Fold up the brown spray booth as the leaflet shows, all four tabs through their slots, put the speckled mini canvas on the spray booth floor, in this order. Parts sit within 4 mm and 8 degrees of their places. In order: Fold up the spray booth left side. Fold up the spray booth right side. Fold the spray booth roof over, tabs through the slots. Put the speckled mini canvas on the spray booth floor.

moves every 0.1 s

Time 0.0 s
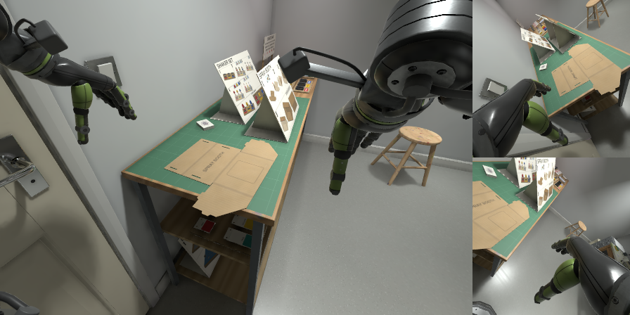C536 R540558322501600500538500592096t515488623i521606624m504606625r487607622l472604602e599530269 L431552350501600500462500408096t515512623i521394624m504394625r487393622l472396602e376546285 E522536

R501499499 L501499499
B500499502
B502495507
B504491514
B505486522
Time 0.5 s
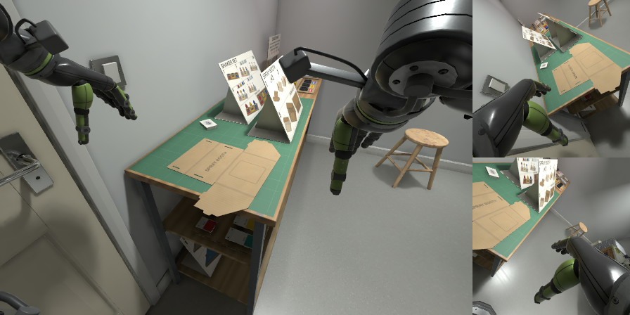C536 R540558322501600500538500592096t515488623i521606624m504606625r487607622l472604602e599530268 L431552350501600500462500408096t515512623i521394624m504394625r487393622l472396602e376546286 E522536

B507481529
B509477535
B511473542
B513469548
B515465554
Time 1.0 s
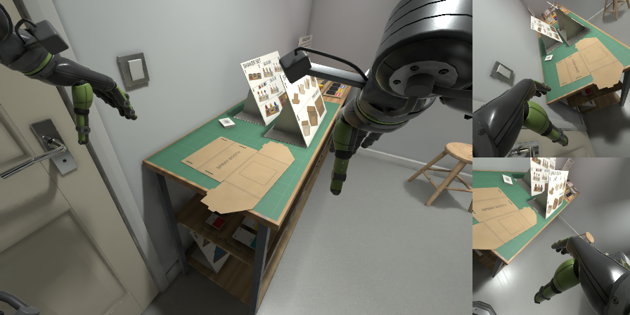C536 R540558322501600500538500592096t515488623i521606624m504606625r487607622l472604602e598530267 L431552350501600500462501408096t515512623i521394624m504394625r487393622l472396602e375546288 E522536

B516462559
B518459564
B519456568
B520454572
B521452576
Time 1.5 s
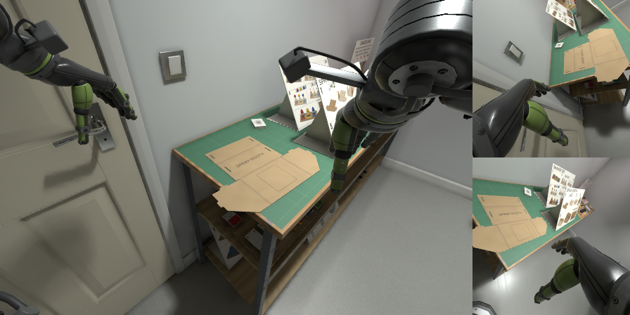C536 R540558322501600500538500592096t515488623i521606624m504606625r487607622l472604602e597530266 L431552350501600500462501408096t515512623i521394624m504394625r487393622l472396602e375546289 E522536

B522451578
B523449580
B524448582
B524448582
B524447583
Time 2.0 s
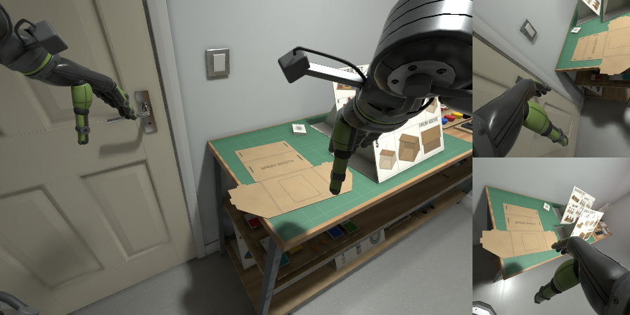C536 R540558322501600500538500592096t515488623i521606624m504606625r487607622l472604602e597530266 L431552350501600500462501408096t515512623i521394624m504394625r487393622l472396602e374547289 E522536

B523448582
B524447583
B523449580
B522451577
B521453575
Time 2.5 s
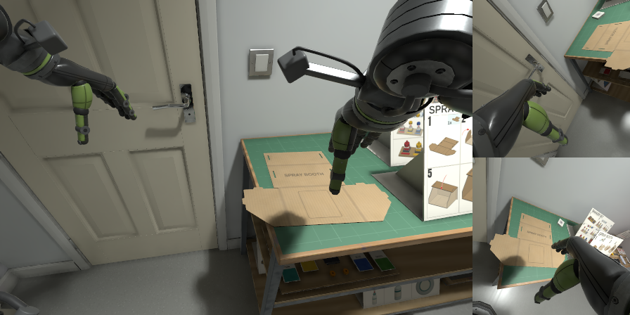C536 R540558322501600500538500592096t515488623i521606624m504606625r487607622l472604602e596530267 L431552350501600500462501408096t515512623i521394624m504394625r487393622l472396602e374547289 E522536

B520454572
B519456568
B518459563
B516463558
B514467553
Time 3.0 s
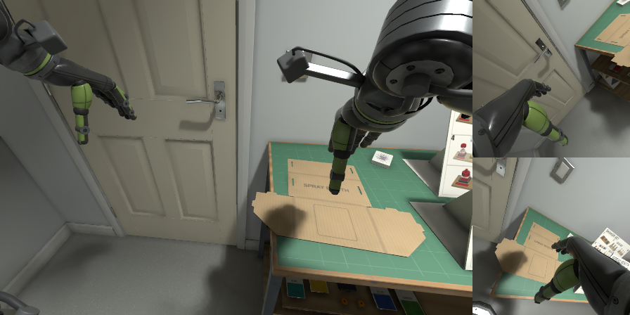C536 R540558322501600500538500592096t515488623i521606624m504606625r487607622l472604602e597530267 L431551350501600500462501408096t515512623i521394624m504394625r487393622l472396602e374547288 E522536

B513470548
B511474541
B509478534
B507482527
B505486521
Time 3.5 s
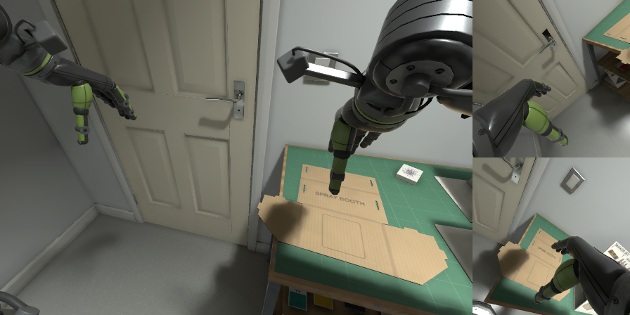C536 R540558322501600500538500592096t515488623i521606624m504606625r487607622l472604602e597530268 L431552350501600500462500408096t515512623i521394624m504394625r487393622l472396602e375547286 E522536

B503491514
B501496506
hold
hold
hold
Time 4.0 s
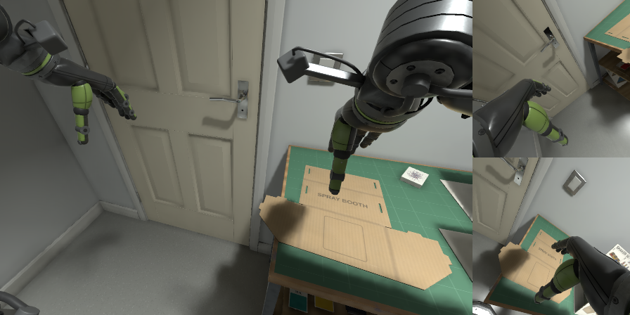C536 R540558322501600500538500592096t515488623i521606624m504606625r487607622l472604602e598530269 L431552350501600500462500408096t515512623i521394624m504394625r487393622l472396602e376547285 E522536

hold
hold
E488502
E462505
E429510
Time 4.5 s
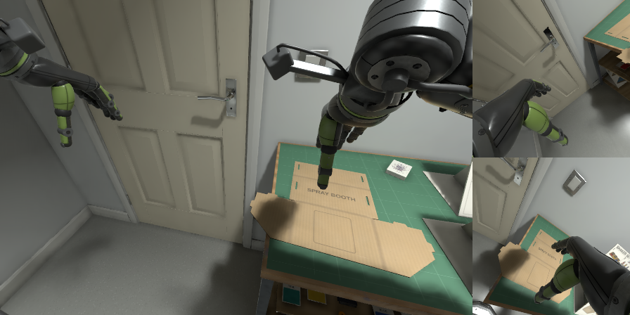C536 R532557326501600500530500595096t515488623i521606624m504606625r487607622l472604602e595529278 L421551344501600500470500405096t515512623i521394624m504394625r487393622l472396602e371546274 E517536

E401514
E388516
E393515
E417512
E451507
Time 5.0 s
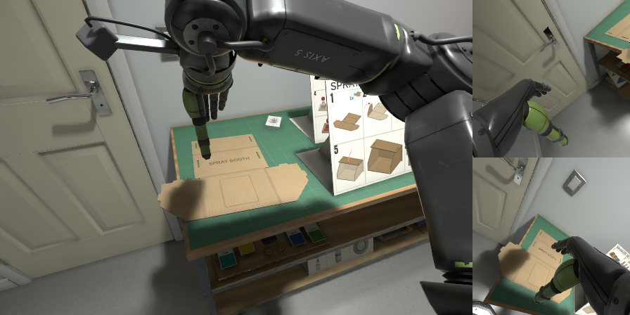C541 R479556331501600500478500597096t515488623i521606624m504606625r487607622l472604602e557528322 L374550290500600501522500403096t515512623i521394624m504394625r487393622l472396602e367545205 E487541

hold
hold
hold
hold
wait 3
Li499500500m500510500r500504501
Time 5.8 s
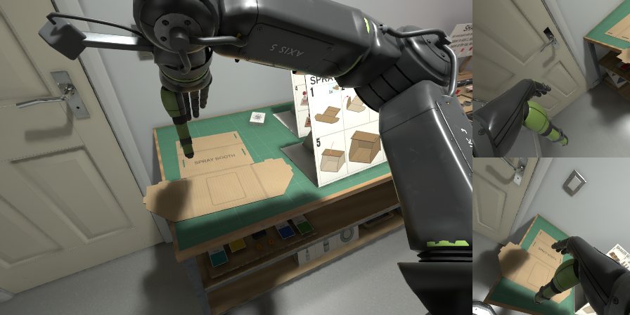C541 R474556330501600501473500596096t515488623i521606624m504606625r487607622l472604602e553528324 L372550284500600501527500404096t515512623i521394624m504394625r487393622l472396602e368545199 E484541

Li497500500m500534493r500524499l501512505
Li495500500m501554471r501557481l505543504
Li495500500m502547457r502558455l507562480
Lm501524463r503535451l505547456
Lr501509470l502519459
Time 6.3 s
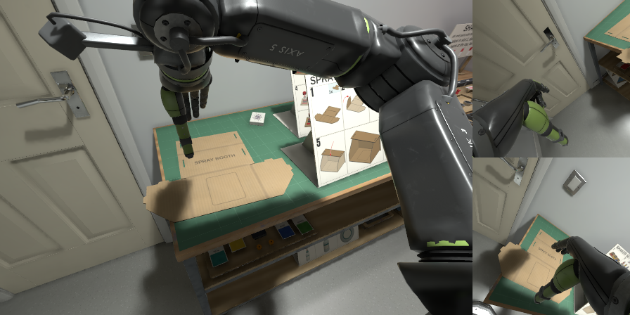C541 R474556330501600501473500596096t515488623i521606624m504606625r487607622l472604602e553528324 L372550284500600501527500404072t515512623i515395624m506456581r490460574l479462573e368545199 E484541

Lm501502493l500501479
Lm501500495r500500498l501500495
Lr500500498l501500498
Lm500500498l501500498
Ri499500500m500496500 Lr500500498
Ri497500500m500476497r500484501l500495502 Lr500500498
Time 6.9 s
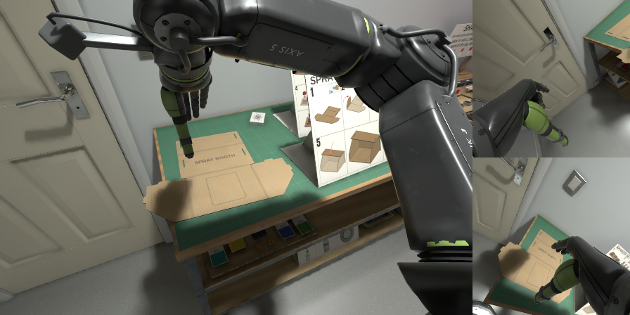C541 R474556330501600501473500596096t515488623i521606624m504606625r487607622l472604602e553528324 L372550284500600501527500404072t515512623i515395624m506456574r490461568l479462561e368545199 E484541

Ri496500500m501450480r500456492l502471507 Ll500499499
Ri496500500m502447456r502439465l506443491 Lr500499499
Ri497500500m502469458r503455448l507443463 Lr500499499
Rm501490476l504470455
Rl500494469
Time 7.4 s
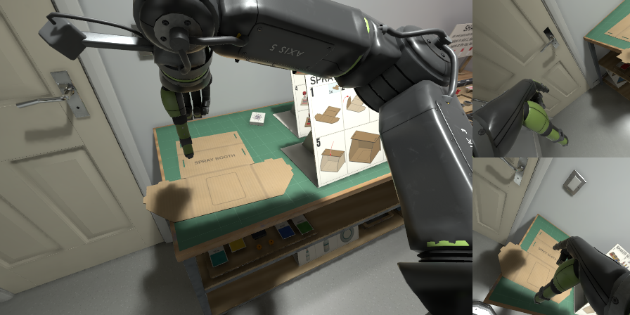C541 R474556330501600501473500596072t515488623i515605624m506545579r490539573l479537572e553528324 L372550284500600501527500404072t515512623i515395624m506457574r490460566l479461560e368545199 E484541

Rm500499495l500502489
Rm500499496r500501496l501501496
hold
R503500500497501502500t500502501i500498501 L503501501501501500500t500498501i500501501
R509501503490504507500t500506502i500494502m500500498r500500498l500500499e517501499 L507508504503503500500
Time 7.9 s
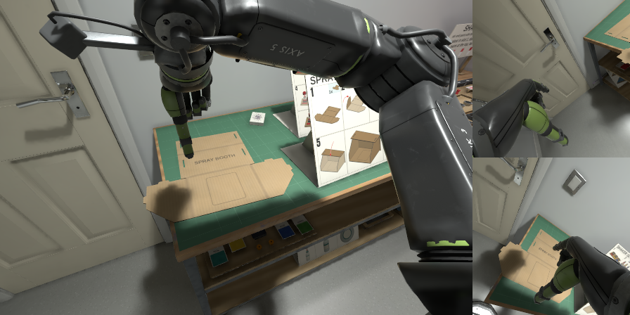C541 R474556330500600499474501596071t515488623i515604624m506543574r490540567l479539560e554528325 L372550284501600501527501404071t515512623i515394624m506457574r490460566l479461560e368546199 E484541

R514503506482508512500t500505501i500497501m501500500r500500499e527506499 L511514507504505500500t500497501i500503501
R517504507475512515500t500508502i500493502m500500499r500500499 L514516509505506500500
R517507507470514518500t500501500i499500500m500500501r500500501 L515516510505506501500t500497501i500502501
R517509508466517520500t500505501i500496501r499500500 L515516510506506501500t500493502i500506502m500500499r500500499l500500499
R518510508463519522500t500499499i500503499r500500501l500500501 L514517509506506500500t500497501i500502501m500499500l500501500
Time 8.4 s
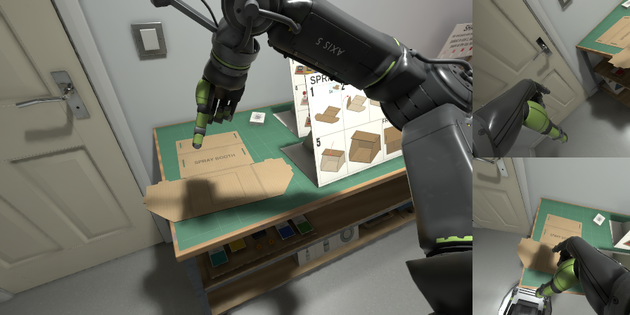C541 R481559332466584457490542590060t515496625i515598626m506543574r490540566l479539559e570540325 L378559289500599511516511402063t515507625i515401626m506457574r490460566l479461559e365564207 E484541

R517510508462520522500t500502499i500500499 L514518508505507500500t500491502i500508502m500500499r500500498l500500499
R515510507462521522500t500502499i500500499 L514517508505506500500t500499499i500500499m500500501r500500501l500500501
R513510505462521522500t500504500i500497500 L514517508505506500500i500499499r500500501
R512509504463521521500t500505500i500496500r500500499 L514516508505506501500t500502498i500497498
R510509504462522520500t500505499i500496500e533530478 L514516509505507501500t500499499i500496498
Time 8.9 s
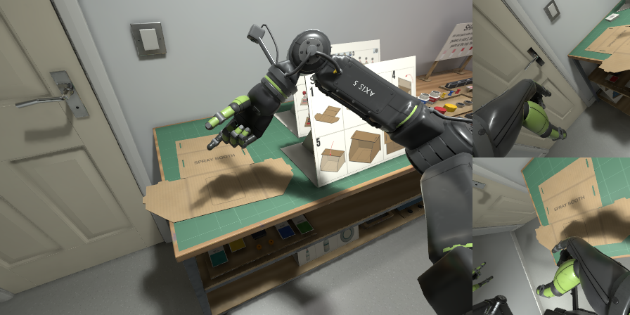C541 R486562334421519442489589543054t516501624i515595626m506543574r490540567l479539560e590562319 L385569295502598521505520402056t516503624i515407627m506456574r490460566l478461560e367583213 E484541

R508509504462522520500t500505497i500496500e529526477 L515517509505507500500i500499499l501500500
R506509504462521519500t500504495i500496498e527523476 L516516510504506501500t500489501i500503500m500500498r500500498l501500498
R504508504463521519500t500504493i500496496 L516515511504506501500t500495500i500498498m499500500r500500499l500500499
R502506504463522518500i500495492 L517515511503506501500t500496501i500495499m499500500
R501506504463523517500t500505491i500496492 L517515512502506502500t500490500i500502500m500500498r500500499l500500499
